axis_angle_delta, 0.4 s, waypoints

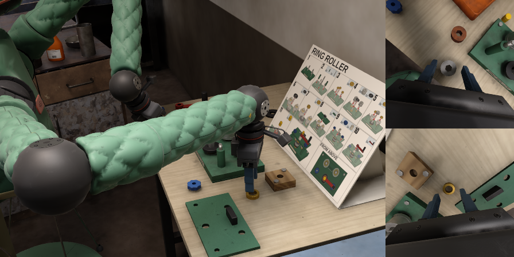R 633 -522 48, 0 0 -100, -54 -84 0, 48. L 496 -157 54, 47 24 -85, 46 -89 0, 59. Camera 255 -1399 700, 23 86 -46, 95 -30 -8

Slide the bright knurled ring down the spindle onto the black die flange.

right position: 0.0 0.0 0.0; rotation: 0.22 -0.68 0.70 0.1
left position: 0.1 -0.1 -3.6; rotation: 0.06 -0.24 -0.97 1.6
